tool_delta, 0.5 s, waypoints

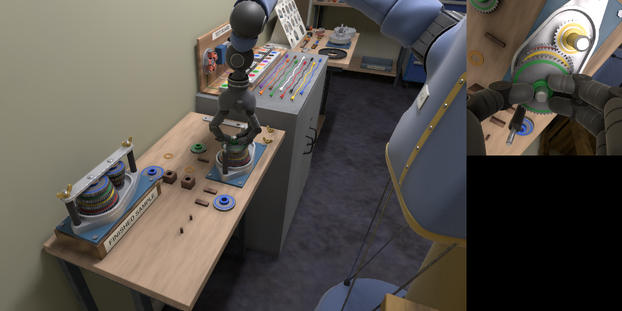R 5 552 848, -4 100 -3, 99 5 13, 16, tips 0 -24 159, 15 14 161, -15 16 161. Base. Camera 656, 0 58 81, 100 0 0

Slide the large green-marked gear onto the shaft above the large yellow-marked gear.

R501501516500500500498t500499500i500501500m500501500
